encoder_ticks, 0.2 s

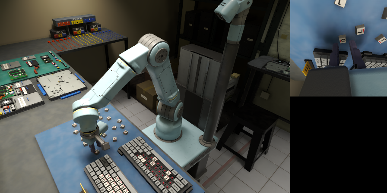R joints -17 20 -20 109 -8 62 45, 505 13 897, -1 0 -100, -93 -37 1, 24. Torso joints 376. Camera 672 555 1508, -52 -65 -56, -78 62 1
1849,2273,1821,3290,1953,2751,2559,24,376

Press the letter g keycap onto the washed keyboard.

1849,2276,1821,3293,1957,2745,2562,24,376
